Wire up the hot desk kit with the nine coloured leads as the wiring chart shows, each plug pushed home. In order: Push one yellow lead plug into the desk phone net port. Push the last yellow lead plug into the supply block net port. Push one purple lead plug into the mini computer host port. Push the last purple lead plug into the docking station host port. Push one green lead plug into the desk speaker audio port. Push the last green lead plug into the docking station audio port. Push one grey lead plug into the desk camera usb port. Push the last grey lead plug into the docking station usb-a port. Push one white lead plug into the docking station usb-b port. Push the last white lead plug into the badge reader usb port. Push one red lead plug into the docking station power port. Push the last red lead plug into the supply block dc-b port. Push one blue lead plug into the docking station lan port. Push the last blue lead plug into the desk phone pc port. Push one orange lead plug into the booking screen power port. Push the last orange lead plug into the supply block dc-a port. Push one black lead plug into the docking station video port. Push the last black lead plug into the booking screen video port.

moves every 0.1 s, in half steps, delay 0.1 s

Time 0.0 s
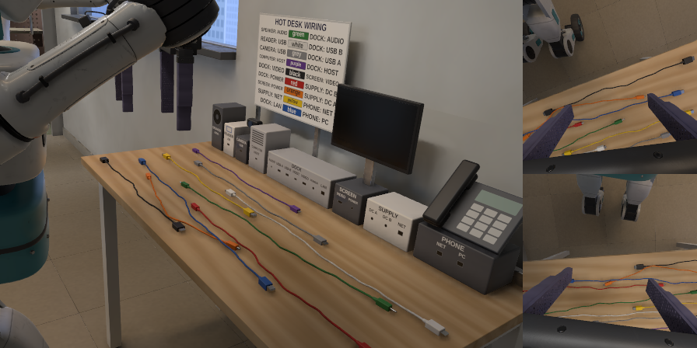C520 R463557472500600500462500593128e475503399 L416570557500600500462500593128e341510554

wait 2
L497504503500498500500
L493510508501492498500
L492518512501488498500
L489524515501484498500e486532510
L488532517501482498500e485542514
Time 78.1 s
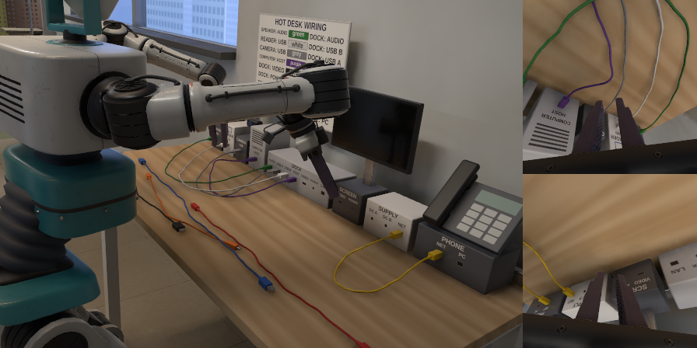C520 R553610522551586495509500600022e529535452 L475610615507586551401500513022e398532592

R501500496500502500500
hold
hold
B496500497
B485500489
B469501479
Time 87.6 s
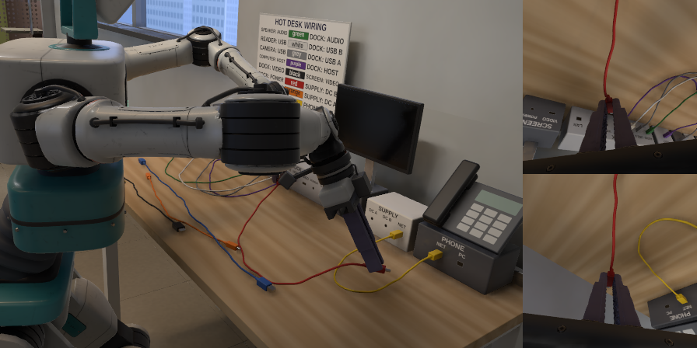C520 R561608430547587482537500593011e502534372 L525608532518586547407499537011e476530561

R499498502 B510500484
R499496504 L497498503
L497498503
hold
hold
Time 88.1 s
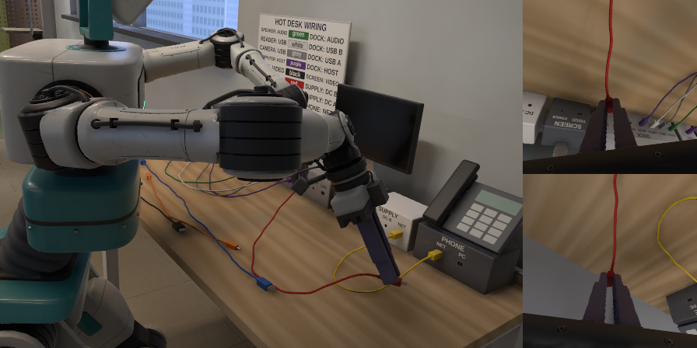C520 R563608425546587480540500591011e502534371 L531608529521586546409500541011e480530560

hold
R500500500500498500500
hold
hold
hold
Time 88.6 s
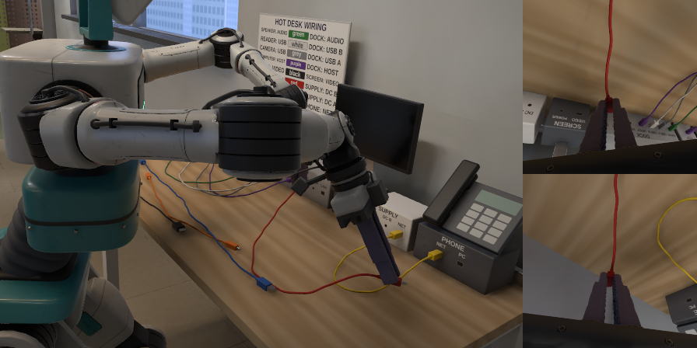C520 R563608424546587480540500592011e502534371 L531608528520586546409500541011e481530560

R502502520500492500500 L501504517500504500500
R504504541500482500500 L500506534500510500500
R506504563500474500500 L498502539500514500500
R507502580500470500500 L496494539500516500500
R508498595500468500500 L496492539500516500500
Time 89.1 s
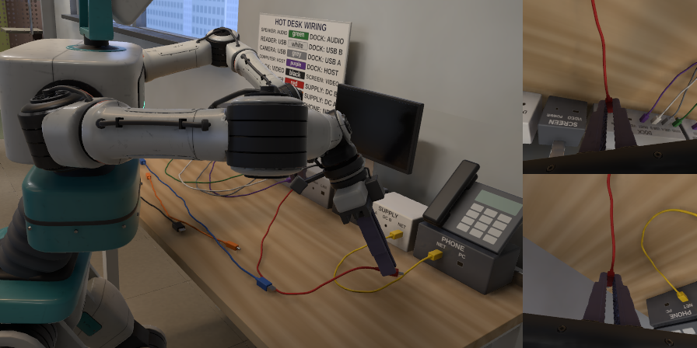C520 R564609437549587488523501597011e505535377 L531608536525586544413500550011e476530568

R507494607500466500500 L496492539500516500500
R506490611502468501500 L496494539500518500500
R506490611503468499500 L498498539500518500500
R508494609501466498500 L501506538499516502500e469498532
R510500610500466500500 L504514535499516502500
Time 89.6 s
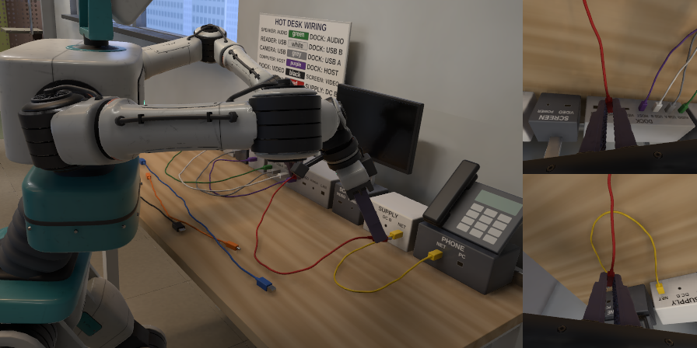C520 R566607467550587504491501600011e511535394 L531607547532586539422500563011e467530579

R512508609502468501500 L507520531500518500500
R516518605503468499500 L508526528500518500500
R519530594503466499500 L510530522500518500500
R521542580501466498500 L513532519501518498500
R522546559501468498500 L514534517501516498500
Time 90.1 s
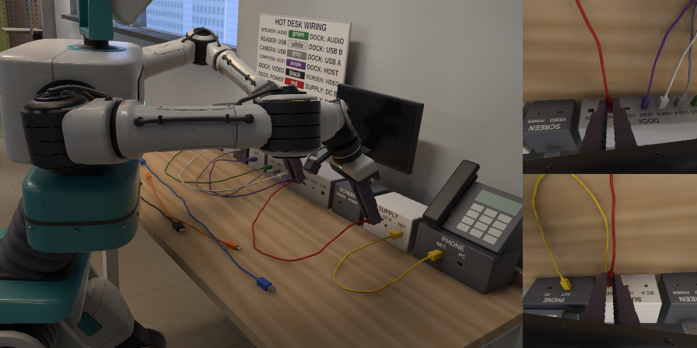C520 R571613494545587519461500592011e513542413 L534614554538586533435500576011e461534586

R519544541503470499500 L512534516500516500500
R516534524503474499500 L509528511500514500500
R511524512500482500500 L508522509500510500500
R507512504500492500500 L505512506
hold
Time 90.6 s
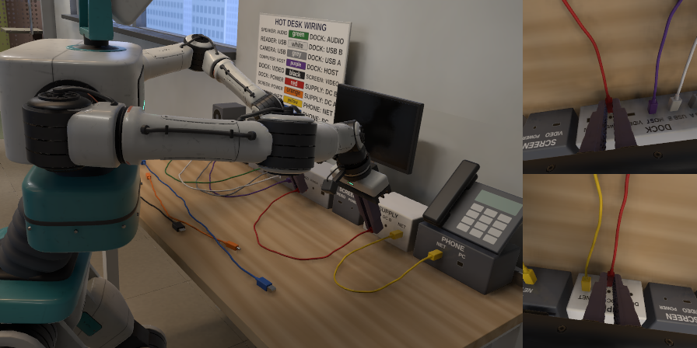C520 R575622501541587528443500582011e512549417 L536621557541586529443500582011e459537588

hold
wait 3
R498500499
hold
hold
hold
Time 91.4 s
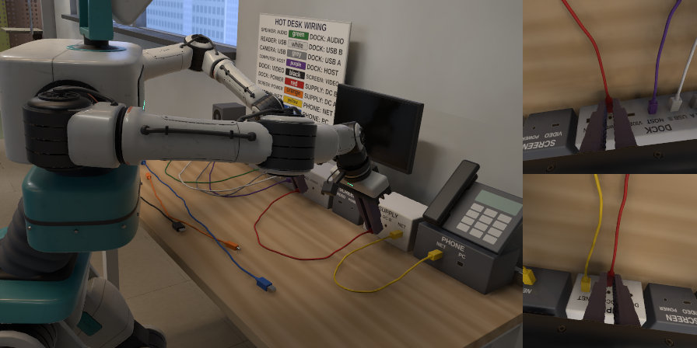C520 R575622501541587528443500582011e512549417 L536621557541586529443500582011e459537588

R506500508 L510500501
R510500514 L518500503e509492492
R511500512 L515502505e509494492
R510500507 L511500505
R508500507 L509498505
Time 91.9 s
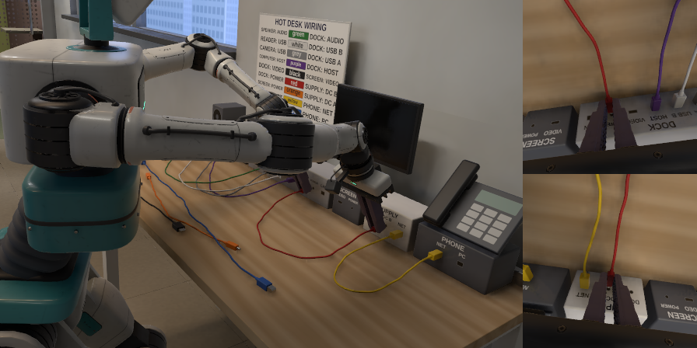C520 R577621503541587528443500582011e512550420 L539622558541586529443500582011e460537587

R508500507 L508498507
R512500508 L514500510
R515500511501500498500 L517500512501500498500
R521500515501500496500 L522502515504500495500
R524502516504500495500 L526502518
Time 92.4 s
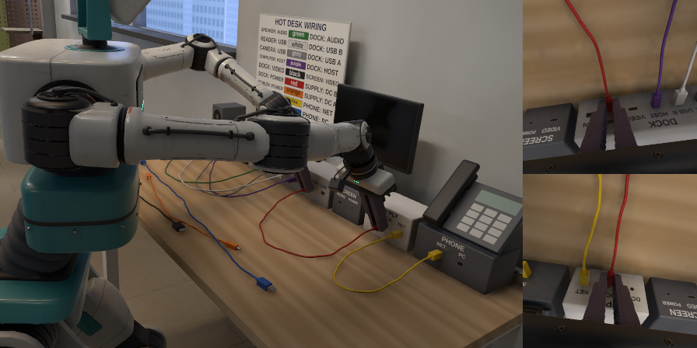C520 R579621505541587528443500582011e511551425 L541621559541586529443499582011e461537586

R522502515 L526502518
hold
R517500512504500495500
hold
R515500511 L519500512
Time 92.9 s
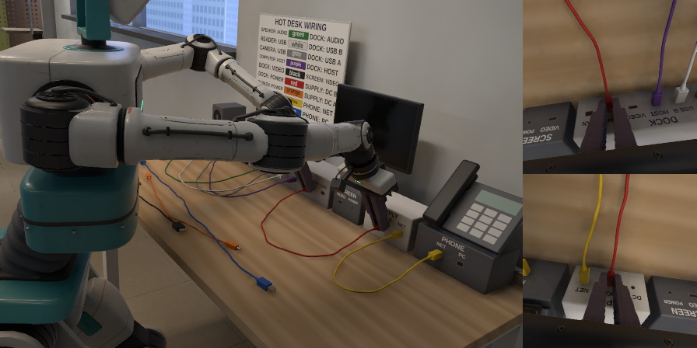C520 R579621505541587528443500582011e511551425 L541621559541587529443499582011e461537586

R510500507 L512500508
R503498503504500495510 L505500504502500494510
R502498501 L504498501
hold
R503498503
